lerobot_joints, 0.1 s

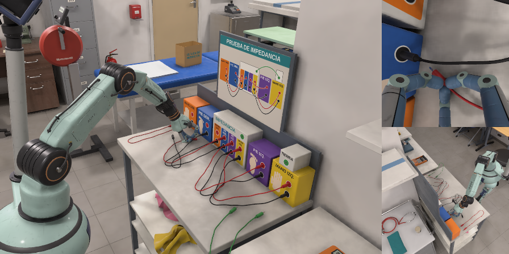R joints -29 48 74 132 -37 83, 638 255 870, 49 -16 -85, -80 29 -52, 6, tips 0 -12 131, 9 4 132, -9 4 133. Torso joints 258. Camera -59 -963 1677, 44 77 -47, 87 -49 1
{"j1.pos": -28.7, "j2.pos": 48.3, "j3.pos": 74.2, "j4.pos": 132.2, "j5.pos": -36.5, "j6.pos": 83.3, "grip.pos": 4, "thumb_x.pos": 0.0, "thumb_y.pos": -12.4, "thumb_z.pos": 130.8, "index_x.pos": 8.7, "index_y.pos": 4.1, "index_z.pos": 132.5, "middle_x.pos": -9.3, "middle_y.pos": 4.1, "middle_z.pos": 132.7, "t1.pos": 257.7}

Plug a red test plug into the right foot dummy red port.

{"j1.pos": -28.8, "j2.pos": 46.6, "j3.pos": 74.2, "j4.pos": 133.8, "j5.pos": -37.8, "j6.pos": 81.3, "grip.pos": 0, "thumb_x.pos": 0.0, "thumb_y.pos": -11.4, "thumb_z.pos": 130.7, "index_x.pos": 4.3, "index_y.pos": 2.6, "index_z.pos": 129.4, "middle_x.pos": -3.9, "middle_y.pos": 2.5, "middle_z.pos": 129.5, "t1.pos": 257.8}
